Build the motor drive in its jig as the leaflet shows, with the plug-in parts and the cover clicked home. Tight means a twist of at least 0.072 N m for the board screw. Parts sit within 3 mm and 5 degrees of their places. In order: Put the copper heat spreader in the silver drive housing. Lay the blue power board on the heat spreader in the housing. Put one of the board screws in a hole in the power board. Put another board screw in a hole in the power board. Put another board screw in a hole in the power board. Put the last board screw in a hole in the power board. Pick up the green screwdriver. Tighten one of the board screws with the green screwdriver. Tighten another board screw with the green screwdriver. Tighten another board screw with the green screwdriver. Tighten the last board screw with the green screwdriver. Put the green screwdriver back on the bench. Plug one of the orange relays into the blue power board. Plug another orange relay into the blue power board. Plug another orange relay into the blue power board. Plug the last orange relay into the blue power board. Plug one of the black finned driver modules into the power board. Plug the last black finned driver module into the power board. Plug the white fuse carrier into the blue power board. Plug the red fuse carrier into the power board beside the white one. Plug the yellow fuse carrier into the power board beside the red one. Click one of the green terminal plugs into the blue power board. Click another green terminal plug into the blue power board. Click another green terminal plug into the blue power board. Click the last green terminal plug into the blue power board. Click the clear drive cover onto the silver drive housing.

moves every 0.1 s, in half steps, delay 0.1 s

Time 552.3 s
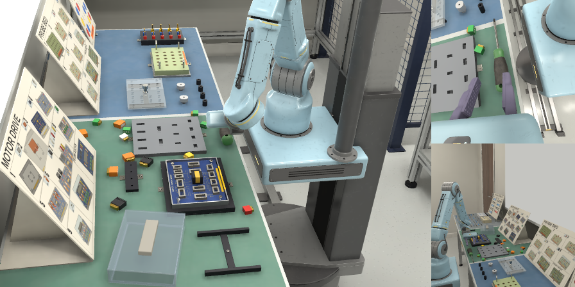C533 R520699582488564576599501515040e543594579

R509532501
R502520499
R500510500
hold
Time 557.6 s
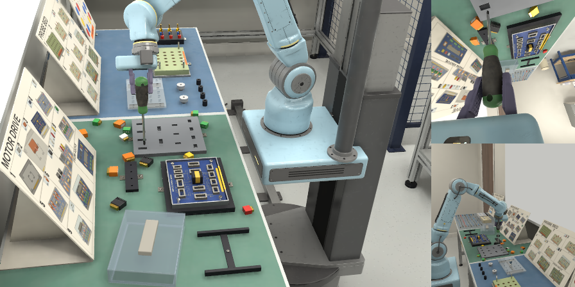C533 R463667566508582444599500515032e528587614

R494514502
R496514500
R497514499
R499512498
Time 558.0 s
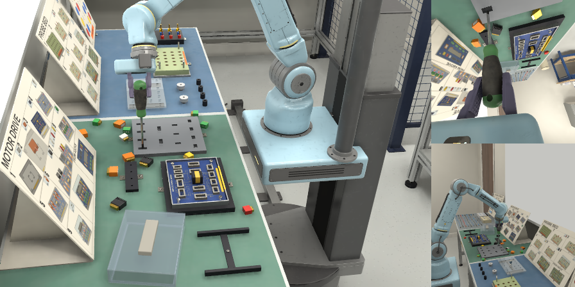C533 R462670566508582443599500515032e526588613

R500506500503500501500
R501502502510500502500
R501500502521500504500
R501500502532500504500
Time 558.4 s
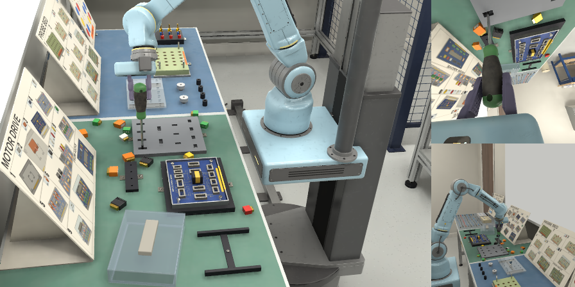C533 R462672566507585448599501515032e526588613

R499500503537500506500
R499500507538500508500
R500500506538500508500
R502500504539500505500
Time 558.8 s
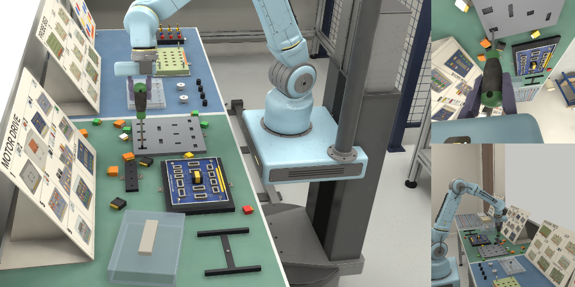C533 R462672567504595470599501515032e529588608

R500502506541502505500
R500500506539502505500
R502500504528500506500
R500500504519500503500
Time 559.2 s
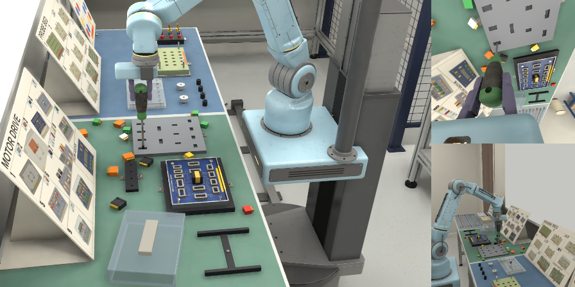C533 R462672567500600495599501515032e530589602

R500502504512500502500
R499506503
hold
hold
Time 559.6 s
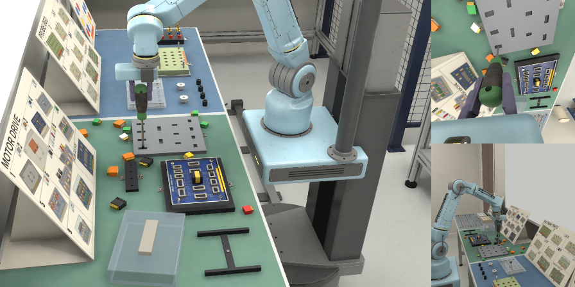C533 R462672567499600500599501515031e530589600

R502502504
hold
R500500504504498498500
R499486513499492498500
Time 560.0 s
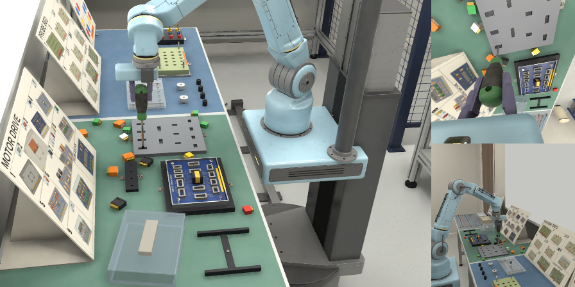C533 R462672567499600500599501515031e530589600

R500470522493480499500
R505458513496458500500
R513460490498438501500
R532476463499430498500
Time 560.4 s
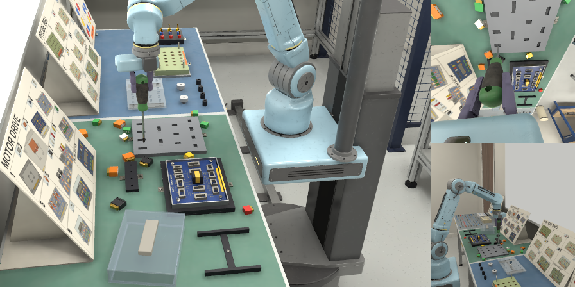C533 R463666570500600497593501538031e532587604

R548490448499428498500
R556498436500428500500
R553500435498430501500
R546502440500430500500e508502484
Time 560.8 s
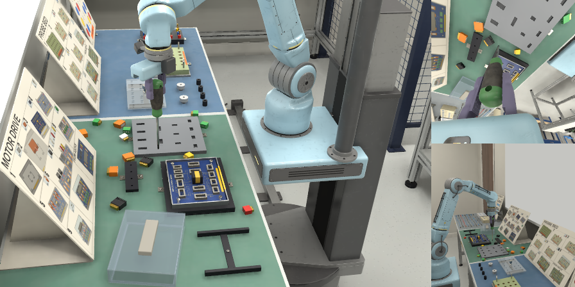C533 R473663558502600497559501581031e534586604

R539502447499432498500e505504481
R525504466499444498500
R507504486500460500500
R500504496500480500500
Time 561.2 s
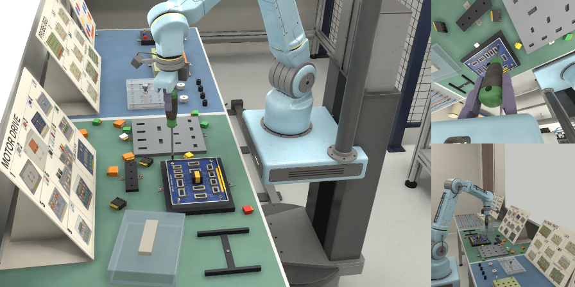C533 R480664548503600499517501599031e535587601

hold
hold
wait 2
R498502501
R500506500498500501500
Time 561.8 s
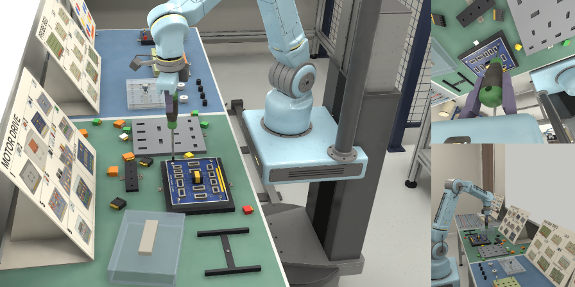C533 R479665548503600499512501599031e535587600

R500508500
R500508500
R500508500
R500506500
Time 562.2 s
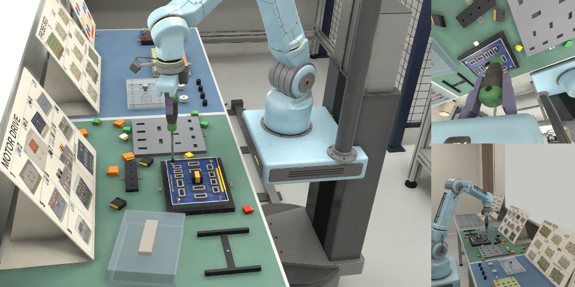C533 R479666548503600498512501599031e535587600

hold
hold
R500498500
R500494500
R497492499
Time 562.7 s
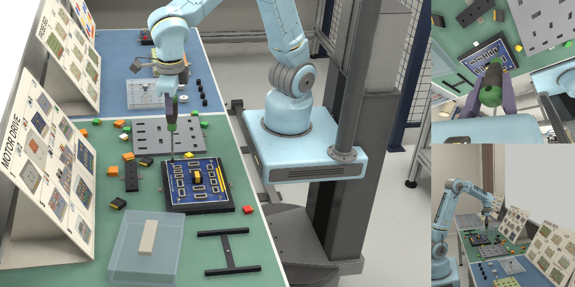C533 R479666548503600498512501599031e535587600

R496496500
R496502500
R498506501
R500508500
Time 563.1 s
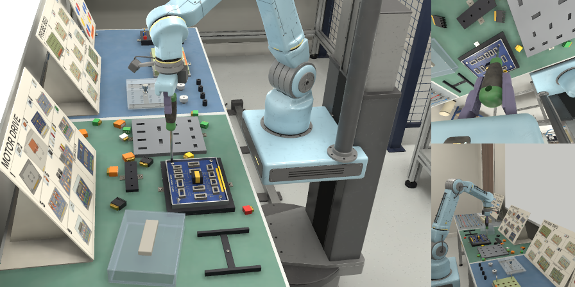C533 R479666548503600498512501599031e534588600

R502508499
hold
R500508500
hold
hold
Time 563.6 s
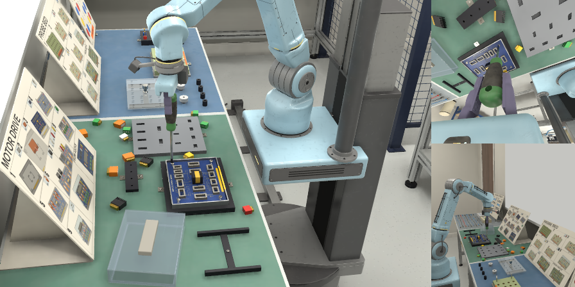C533 R479666548503600498512501599031e534588600

R499502498
R502498499
R506496498
R510496498
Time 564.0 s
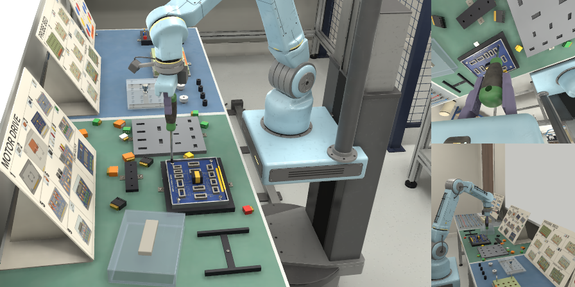C533 R479666548503600498512501599031e534588600

R506500500
R503504501
R500506500
R500508500
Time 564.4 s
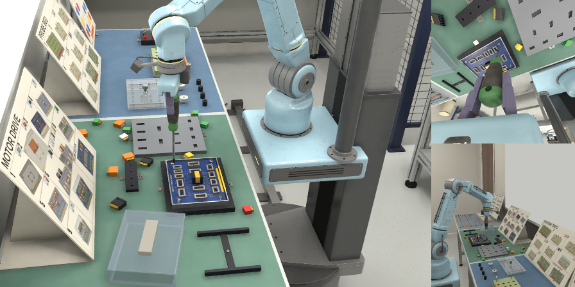C533 R480666548503600498512502599031e535587601

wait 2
R500504500
R500500500
R496498502
R495496504
R497500503
R499504503
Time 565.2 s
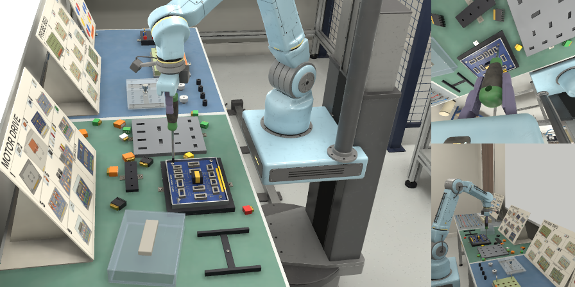C533 R479666548503600498512501599031e535587601

R500506500
R500508500
hold
hold
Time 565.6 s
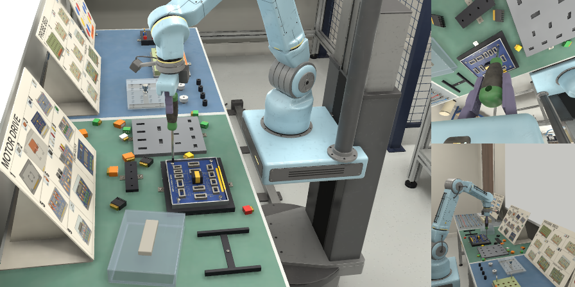C533 R479666549503600498512502599031e535587601

R500504500
R502498499
R500494496
R499496492
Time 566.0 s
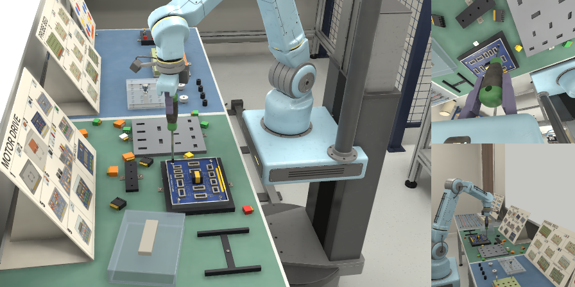C533 R479666549503600498512502599031e535587601

R500500494
R501504497
R500506500
R500508500
hold
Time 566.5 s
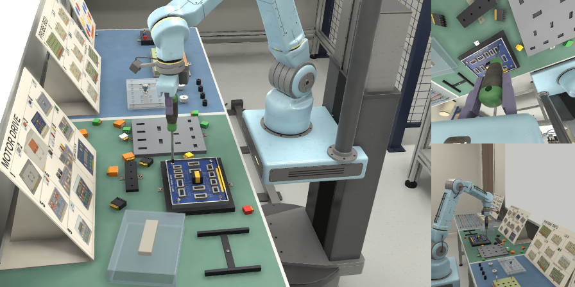C533 R479666547503600498512501599031e534588600

hold
R499504498
R498500501
R498498505
R496498510
hold
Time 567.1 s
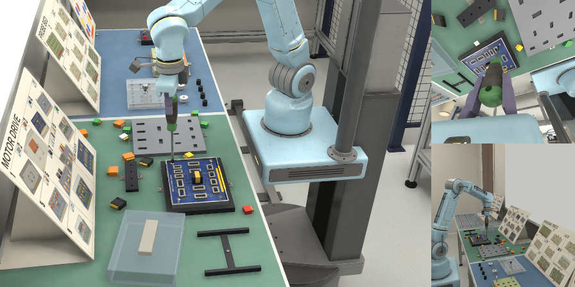C533 R479666548503600498512501599031e534588600

R499504503
R500506500
R500508500
hold
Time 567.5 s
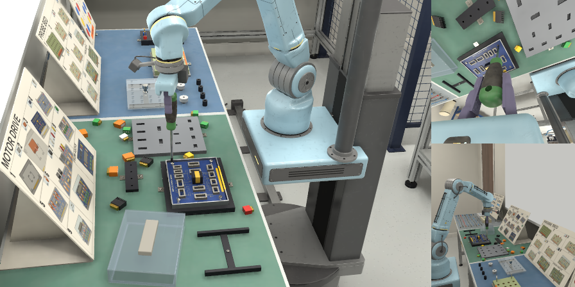C533 R479666549503600498512502599031e534587601

hold
R501504497
R501500497
R504498494
R509496490
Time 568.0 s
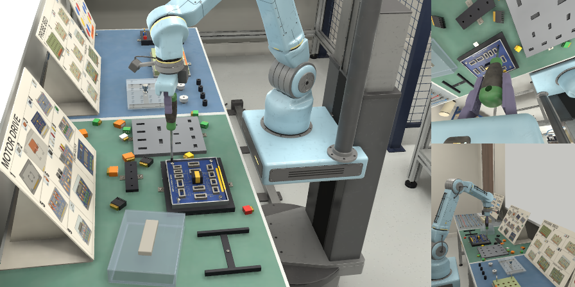C533 R479666549503600498512501599031e534587601

R508500492
R501504497
R498506501
R498508501501500502500
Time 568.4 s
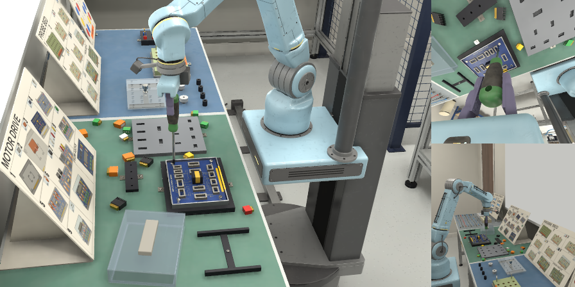C533 R480666547503600498512502599031e534588600

hold
hold
hold
R504502498503542501500
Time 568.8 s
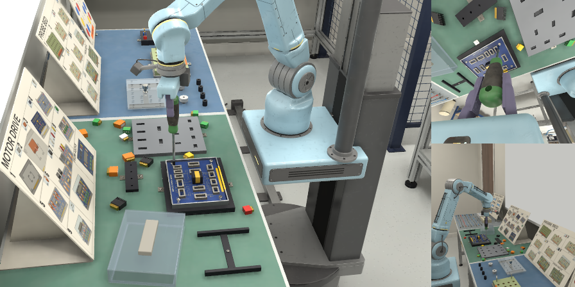C533 R480667547503600498511502599031e534588600

R509502496503584501500
R510502494501598502500
R508500494501600502500
R505500491503598501500
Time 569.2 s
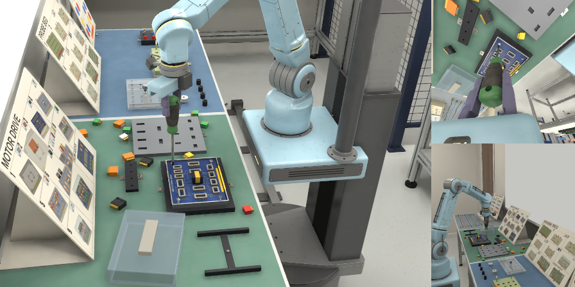C533 R482667546502600496565502576031e536587599

R505500491502602499500
R503502492502600499500e517500482
R501502491503600501500
R500502489503600501500
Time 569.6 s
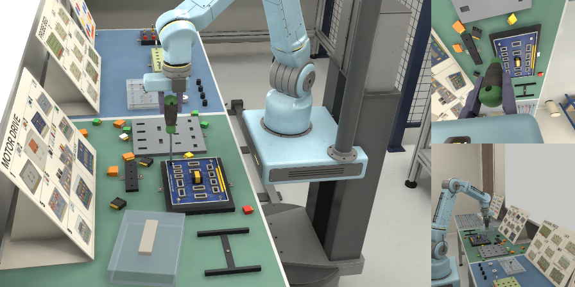C533 R482667544499600496600501509031e540587597

R496502491502600499500
R494502492502602499500
R495502493502600499500
R493502494502604499500
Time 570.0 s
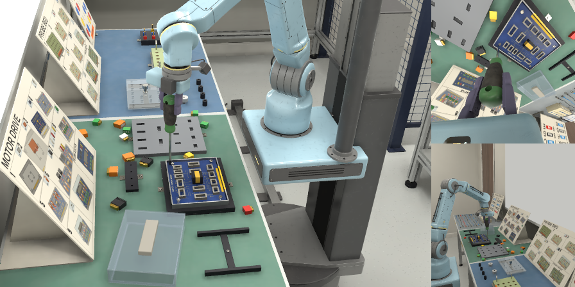C533 R482667542497600498579501438031e542588593

R491502495502608499500e510510468
R490502496500610500500e511512465
R490500498500608500500e509512470
R487500501500610500500e507512471
